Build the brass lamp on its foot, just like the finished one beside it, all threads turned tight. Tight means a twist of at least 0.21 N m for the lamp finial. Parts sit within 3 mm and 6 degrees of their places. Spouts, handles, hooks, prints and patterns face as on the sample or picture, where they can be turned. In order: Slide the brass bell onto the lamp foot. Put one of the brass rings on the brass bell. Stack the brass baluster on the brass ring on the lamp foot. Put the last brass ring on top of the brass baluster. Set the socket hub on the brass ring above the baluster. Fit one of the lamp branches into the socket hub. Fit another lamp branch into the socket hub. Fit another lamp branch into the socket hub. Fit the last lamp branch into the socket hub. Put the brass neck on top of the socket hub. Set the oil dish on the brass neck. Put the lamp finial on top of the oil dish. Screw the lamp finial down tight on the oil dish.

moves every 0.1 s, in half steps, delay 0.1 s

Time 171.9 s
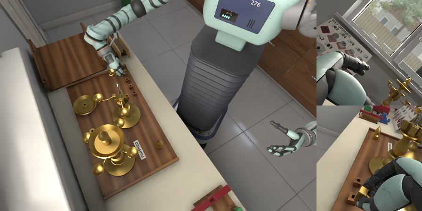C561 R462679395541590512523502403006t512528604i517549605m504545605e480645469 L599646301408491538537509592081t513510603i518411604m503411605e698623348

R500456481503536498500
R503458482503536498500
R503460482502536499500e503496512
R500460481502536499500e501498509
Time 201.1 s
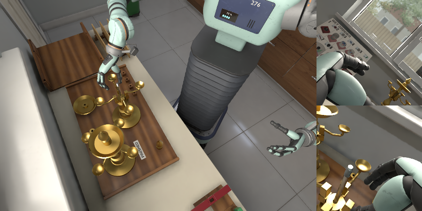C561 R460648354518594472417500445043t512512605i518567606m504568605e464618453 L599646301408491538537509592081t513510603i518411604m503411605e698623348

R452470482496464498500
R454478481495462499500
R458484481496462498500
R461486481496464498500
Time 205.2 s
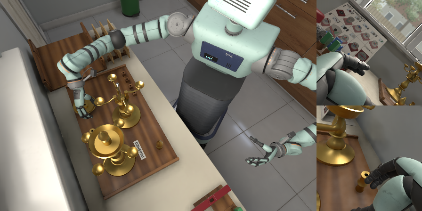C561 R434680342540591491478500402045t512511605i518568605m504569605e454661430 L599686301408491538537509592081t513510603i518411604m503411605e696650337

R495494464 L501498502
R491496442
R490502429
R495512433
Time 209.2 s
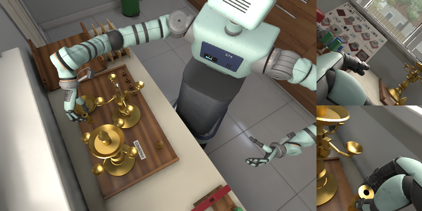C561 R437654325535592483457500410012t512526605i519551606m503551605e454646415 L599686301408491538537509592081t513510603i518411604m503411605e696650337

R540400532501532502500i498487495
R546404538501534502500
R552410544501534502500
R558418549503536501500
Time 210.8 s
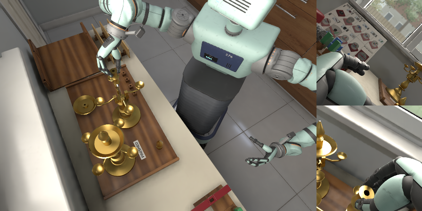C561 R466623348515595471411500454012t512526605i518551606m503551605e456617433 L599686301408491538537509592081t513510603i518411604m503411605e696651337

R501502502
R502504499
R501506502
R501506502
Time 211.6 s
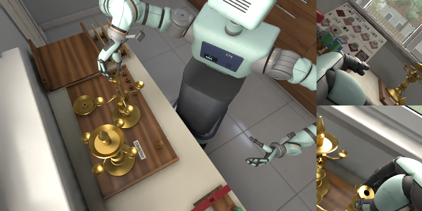C561 R466626348515595471411500454012t512526605i518551606m503551605e455618434 L599686301408491538537509592081t513510603i518411604m503411605e696651337

hold
hold
R499506503498500501500
R500518504497500502500
R500528504
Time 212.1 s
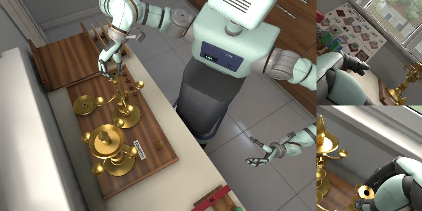C561 R467628348514594471411499454012t512526605i518551606m503551605e455619435 L599686301408491538537509592081t513510603i518411604m503411605e696651337

R502540503
R501556502t504516495i499486494
R499564503
R499556503
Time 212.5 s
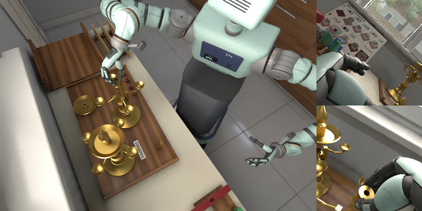C561 R467637348514594470411498454012t512526605i518551606m503551605e454622437 L599686301408491538537509592081t513510603i518411604m503411605e696651337

R501542502
R501528502
R500516504
R502506503
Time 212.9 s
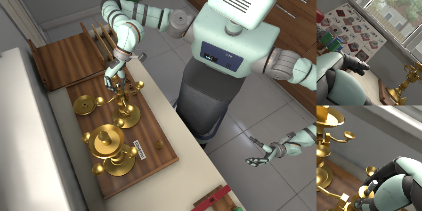C561 R467648348514594470411498454012t513526605i517550605m503551605e454626440 L599686301408491538537509592081t513510603i518411604m503411605e696651337

R501498502
hold
hold
Rt502516495i500489496m501498499
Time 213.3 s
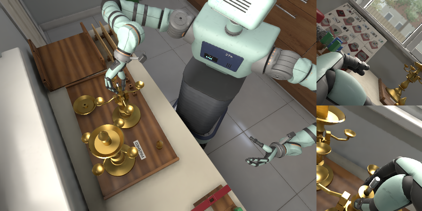C561 R467649348514594470411498454012t513526605i517550605m503550605e454626440 L599686301408491538537509592081t513510603i518411604m503411605e696651337

Rt501511497i500494498m501500500
Rt500496501i501510502m500509502
Rt500476501i501528501m500520503
Rt499468500i502534499m501531501
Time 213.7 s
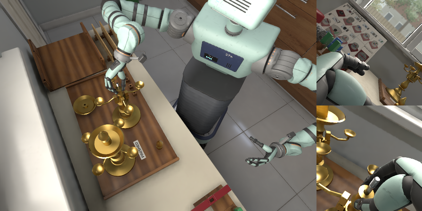C561 R467649348514594470411498454018t513524605i518555607m503555606e454626440 L599686301408491538537509592081t513510603i518411604m503411605e696651337

Rt500471498i501523498m502526500
Rt500482497i501512498
Rt500491498i500505499m501511498
Ri500504499
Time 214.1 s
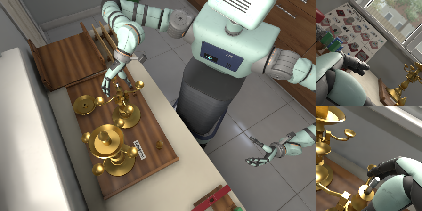C561 R467649348514594470411498454080t513493604i520585605m505584607e454626440 L599686301408491538537509592081t513510603i518411604m503411605e696651337

Ri500503499
R500488504e501498497 L501488502e498494497
R501474506498500501500e503484501 L501474502e500482500
R503460505e507466503 L500460504498500501500e500474504
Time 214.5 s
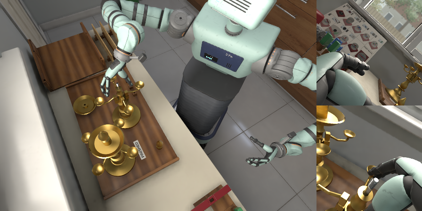C561 R467647348514594470411498454081t513490603i520589605m505590605e454625440 L599685301408491538537509592081t513510603i518411604m503411605e696650337

R503450505e508452502 L501450506e501468506
R503444505e510450501 L503446505e501462506
R501446502e509452499 L501446502e501458506
R500452500e509452499 L500450500e501462506
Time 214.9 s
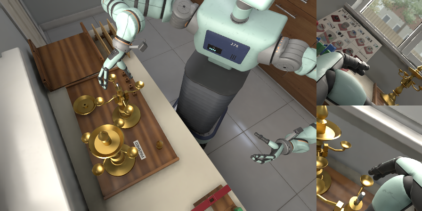C561 R467634349514594469411498454081t513490603i520589604m505590605e456613441 L600672302408491538537510592081t513510603i518411604m503411605e697639339

R498454501e508454502 L500452500e501466506
R499458503e508458502 L501458502e500470504
R501464502e507464500 L501462502e500472504
R501462502e507464500 L499460503e500472504
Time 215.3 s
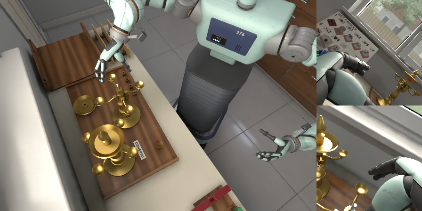C561 R467627349514594470411498454081t513490603i520589604m505590605e458605442 L600664301408491538537510592081t513510603i518411604m503411605e698633340

R501462502e507464500 L499462503e499472503
R499466503e506468499 L501466502e499474503
R498466501e506468499 L501468502e499474503
R500466500e506468499 L499466503e499472503
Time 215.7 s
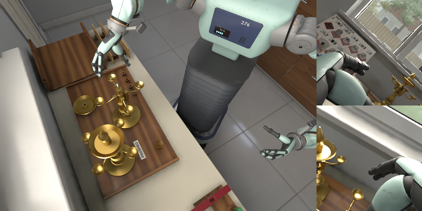C561 R467619348514594469411498454081t513490603i520589604m505590605e459597442 L599657301408491538537510592081t513510603i518411604m503411605e698627341

R501466502e506466499 L499464503e499470503
R499466503e507466500 L501464502e498470504
R499466503e506464499 L501464502e497470502
R500470500e506464499 L500468500502500499500e497472502
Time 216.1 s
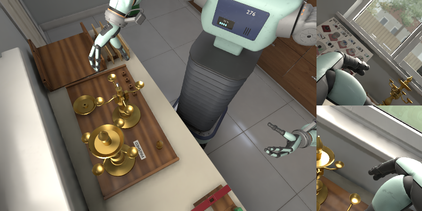C561 R467611348514594470411498454081t513490603i520589604m505590605e461587443 L599649301408491538537510592081t513510603i518411604m503411605e698619342

R498480501e505474497 L498480501e496480500
R498492501502500499500
hold
R500498500
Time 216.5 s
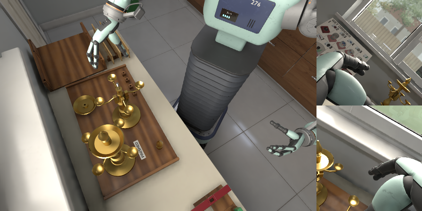C561 R467609348514594470411499454081t513490603i520589604m505590605e461584443 L599647301408491538537509592081t513510603i518411604m503411605e697616342

hold
hold
R495480519t500507501i500497501m500497500
R486472532t500513501i500492501m500491500
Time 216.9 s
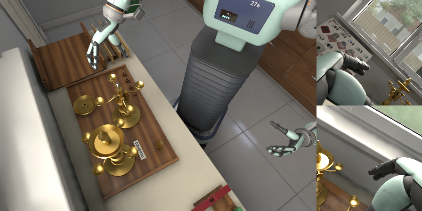C561 R466608349514594470411499454081t513491604i520588605m505589605e461583444 L599647301408491538537509592081t513510603i518411604m503411605e697616342

R474484539500502500500t500515501i500488501m500488500
R459504541501502502500t500511500i500490500m500488500
R442532539504504502500t500505500m500490500
R431558537t500503500i500495499m500495500
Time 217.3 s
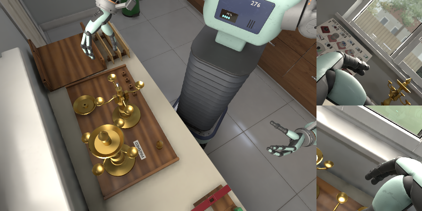C561 R459608356513595471411498455058t513505604i520576606m505577605e462582451 L599646301408491538537509592081t513510603i518411604m503411605e697616342

R430572531504504502500i500498499m500496500
R431578525504506502500t500502500i500501500m500499500 L501496502
R437582519504506502500t500506500i500501500m500497500
R441584514505506501500t499500500i500498500m500499500
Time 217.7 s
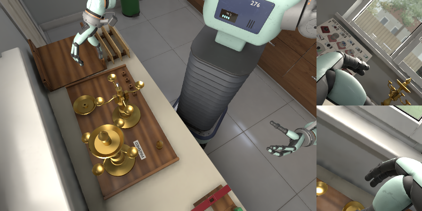C561 R444625362511596473409499458053t513507604i520574605m505572605e462587458 L599646301408491538537509592081t513510603i518411604m503411605e697616342

R445588510507506503500t500499500
R446590507505508504500
R448592503504508502500
R452594501504506502500
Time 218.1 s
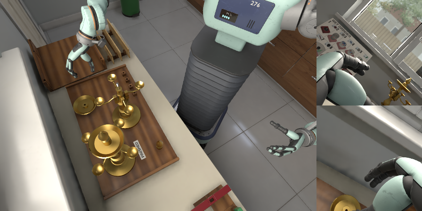C561 R431645364509597477407499462051t512508604i520572605m505571605e461595457 L599646301408491538537509592081t513510603i518411604m503411605e697616342

R456594501505506504500
R460596499505506504500
R463598497504506502500e506552459
R466600495504506502500
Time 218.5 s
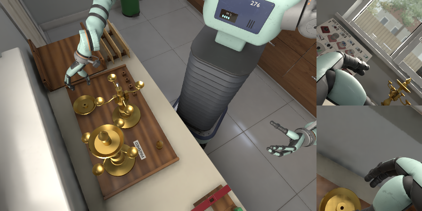C561 R421668364507598480406500466051t513507604i520572605m505571605e461607451 L599646301408491538537509592081t513510603i518411604m503411605e697616342

R474598492504506502500
R481596492504504502500
R491580493501504502500
R499558494
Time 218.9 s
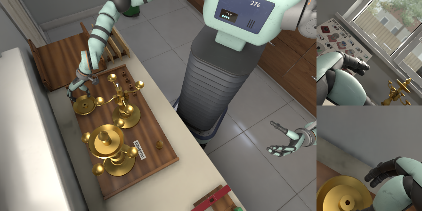C561 R415691362505598483405500470051t513507604i520572605m505571605e465621440 L599646301408491538537509592081t513510603i518411604m503411605e697616342

R502528496
R503506501
hold
hold
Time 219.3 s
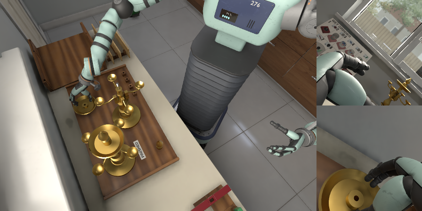C561 R415696362505598483405499470051t513507604i520572605m505571605e466624438 L599646301408491538537509592081t513510603i518411604m503411605e697616342

hold
hold
R500496500
R500494500
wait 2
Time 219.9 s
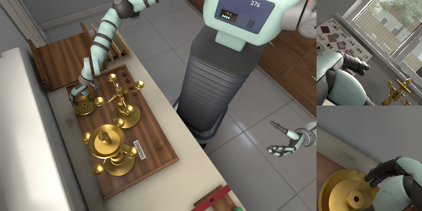C561 R415695362505598483405499470051t513507604i520572605m505571605e466624438 L599646301408491538537509592081t513510603i518411604m503411605e697616342

hold
R502506499t500505500i500495500m500495500
R502514499
R502516499502500499500i500495500m500495500
R501514502t500504500i500495500m500495500
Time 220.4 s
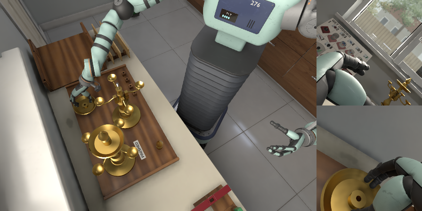C561 R415697361505598483405499470045t513510605i520568605m505568605e467625437 L599646301408491538537509592081t513510603i518411604m503411605e697616342

R503512501t500504500i500495500m500495500
R501508502t500504500i500495500m500495500
R500502500t500504500i500495500m500495500
Rt500504500i500495500m500495500
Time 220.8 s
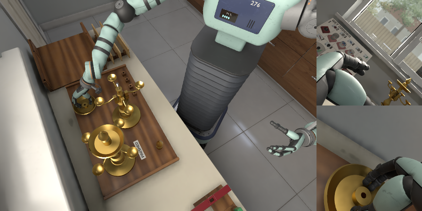C561 R415701361505599484405500470035t513515605i520562605m505562605e468627435 L599646301408491538537509592081t513510603i518411604m503411605e697616342

R503498501t500504500i500495500m500495500
Rt500504500i500495500m500495500
Rt500505500i500495500m500495500
Rt500505500i500495500m500495500
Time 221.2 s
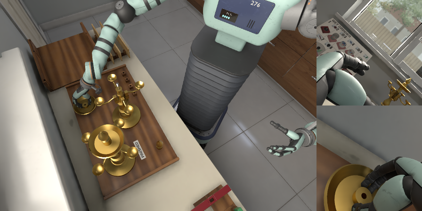C561 R415701361505599484405500470025t513519605i520557605m505556605e468627435 L599646301408491538537509592081t513510603i518411604m503411605e697616342

Rt500503499i500499499m500499499
Rt501510497i500497498m500497498
Rt501516496i499494498m500494497
Rt501517495i499493498m500493497
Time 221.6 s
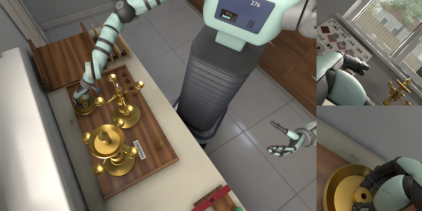C561 R415701361505599484405500470021t513521604i520555605m505555605e468627435 L599646301408491538537509592081t513510603i518411604m503411605e697616342

Rt501511498i499495499m500495499
hold
R501494502
R501478502
R501456502
R508428502t501512497i499493498m500494497e479458524
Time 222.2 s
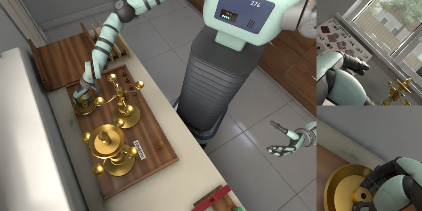C561 R415700361505599484405500470021t513521605i520555605m505555606e468626435 L599646301408491538537509592081t513510603i518411604m503411605e697616342

R517404501t501514496m500493497
R526394501t501515496i499492498
R534392498
R537394496
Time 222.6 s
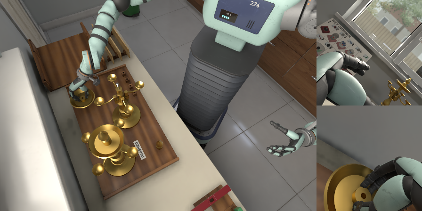C561 R419679361505599484405500470021t513521604i520555605m505554605e462613444 L599646301408491538537509592081t513510603i518411604m503411605e697616342

R541396494
R544398492
R549400492
R552402490e497456502
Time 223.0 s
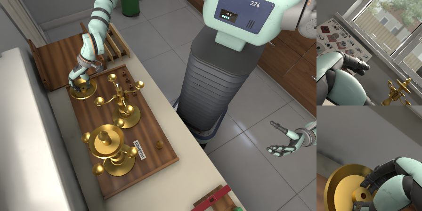C561 R428658359505599484405500470021t513521604i520555605m505554605e461604447 L599646301408491538537509592081t513510603i518411604m503411605e697616342

R555404490e498454492
R560408487e499458487
R566412486
R571418483
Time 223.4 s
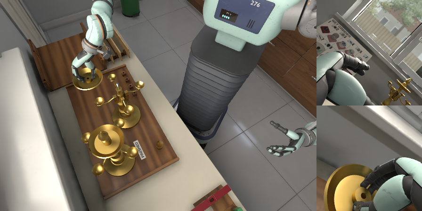C561 R439641357505599484405500470021t513521604i520555605m505554605e460596446 L599646301408491538537509592081t513510603i518411604m503411605e697616342

R576424480
R582440477
R585458475500498500500
R573488477
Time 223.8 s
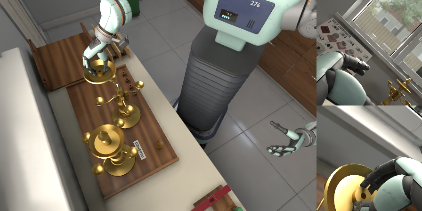C561 R455626352505599484405500470021t513521604i520555605m505554605e461590440 L599646301408491538537509592081t513510603i518411604m503411605e697616342

R551516484
R528530492
R512532500
R502518503
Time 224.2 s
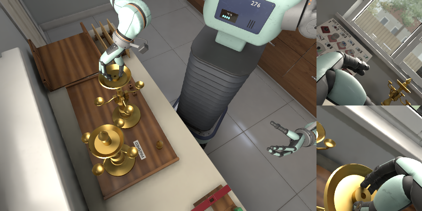C561 R467629348505599484405499470021t513521604i520555605m505554605e462591433 L599647301408491538537509592081t513510603i518411604m503411605e697616342

hold
hold
hold
R499498503
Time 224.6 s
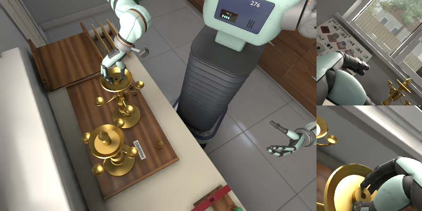C561 R467632348505599484405500469021t513521604i520555605m505554605e462592433 L599646301408491538537509592081t513510603i518411604m503411605e697616342

R498500504
R498502504
R500504504
R502504503
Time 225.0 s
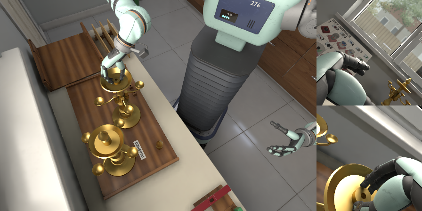C561 R466633348505599484405500470021t513521604i520555605m505554605e462593433 L599646301408491538537509592081t513510603i518411604m503411605e697616342

R501504502
hold
hold
hold
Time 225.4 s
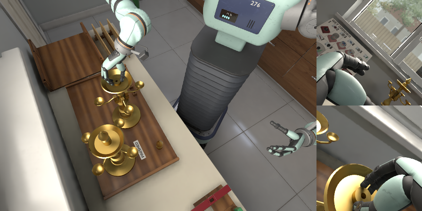C561 R467635348505599484405500469021t513521604i520555605m505554605e462594433 L599646301408491538537509592081t513510603i518411604m503411605e697616342

hold
hold
R500494504
hold
hold
R502496503
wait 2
R501500502504500502500
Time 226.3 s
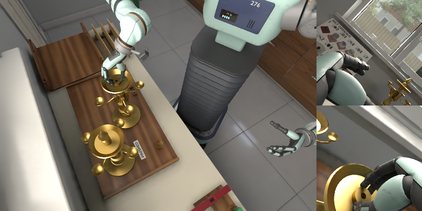C561 R467635348505599484405500469021t513521604i520555605m505554605e462594433 L599646301408491538537509592081t513510603i518411604m503411605e697616342

R501508502507500503500
R501518502
R501524502503500501500
R502522503
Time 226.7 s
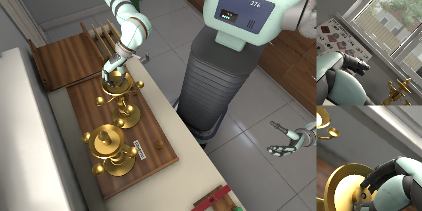C561 R467639348504599488405500469021t513521604i520555605m505554605e462596432 L599646301408491538537509592081t513510603i518411604m503411605e697616342

R502514503
R500504504
R500498504
Rt502515496
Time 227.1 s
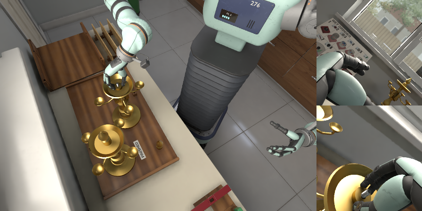C561 R467642348504599488405500469021t513521604i520555605m505554605e462597432 L599646301408491538537509592081t513510603i518411604m503411605e697616342

hold
R501496502t502511497i499494498m500495498
Rt500504499i500498499m500498499
Rt499500500i500501500m500501500
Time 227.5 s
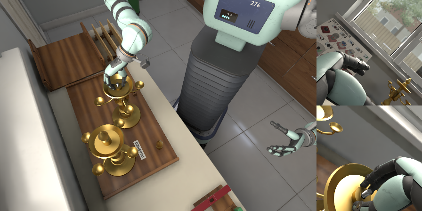C561 R467642348504599488405500469021t514521604i520555605m505554605e462597432 L599646301408491538537509592081t513510603i518411604m503411605e697616342

Rt499499500i500501500m500501500
Rt500498500i500502500m500502500
Rt500498500i500502500m500502500
Rt500496500i500505500m500506500
Rt500498500i500504500m500505500
hold
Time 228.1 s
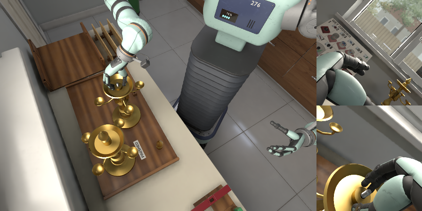C561 R467642348504599488405500469031t513517605i520561605m505561605e462597431 L599646301408491538537509592081t513510603i518411604m503411605e697616342

hold
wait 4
R500478504t500495500i500505500m500505500
R501460506t500490500i500510500m500510500
R513452499500494500500
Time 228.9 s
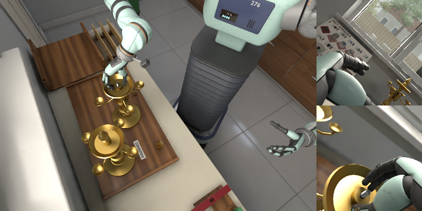C561 R467639348504599488405500469037t513515605i520564605m505564606e462595432 L599646301408491538537509592081t513510603i518411604m503411605e697616342

R529456490500486500500
R551470472500478500500
R567490455501472502500
R572512445503468501500
